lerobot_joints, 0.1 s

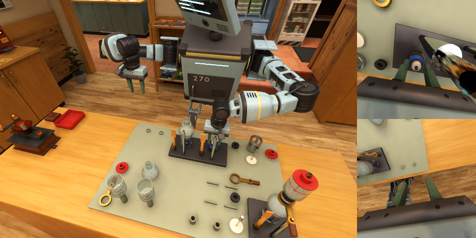R joints 129 69 -82 122 -71 107 -124, 373 -326 290, 1 0 -100, 0 -100 0, 47. L joints 114 25 -102 108 -91 79 -98, 434 71 87, 1 -1 -100, -1 -100 1, 38. Torso joints 450. Base. Camera 1006 38 750, -71 -18 -68, -24 97 -1
{"right_j1.pos": 129.2, "right_j2.pos": 69.0, "right_j3.pos": -81.5, "right_j4.pos": 121.9, "right_j5.pos": -70.8, "right_j6.pos": 107.1, "right_j7.pos": -123.8, "right_grip.pos": 42, "left_j1.pos": 113.9, "left_j2.pos": 25.2, "left_j3.pos": -101.8, "left_j4.pos": 107.6, "left_j5.pos": -91.4, "left_j6.pos": 78.6, "left_j7.pos": -98.1, "left_grip.pos": 34, "t1.pos": 450.0, "forward.pos": 0.0, "left.pos": 0.0, "turn_left.pos": 0.0}

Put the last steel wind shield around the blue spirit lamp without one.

{"right_j1.pos": 129.2, "right_j2.pos": 69.0, "right_j3.pos": -81.5, "right_j4.pos": 121.9, "right_j5.pos": -70.8, "right_j6.pos": 107.1, "right_j7.pos": -123.8, "right_grip.pos": 42, "left_j1.pos": 114.0, "left_j2.pos": 25.1, "left_j3.pos": -101.8, "left_j4.pos": 107.7, "left_j5.pos": -91.3, "left_j6.pos": 78.7, "left_j7.pos": -98.0, "left_grip.pos": 34, "t1.pos": 450.0, "forward.pos": 0.0, "left.pos": 0.0, "turn_left.pos": 0.0}
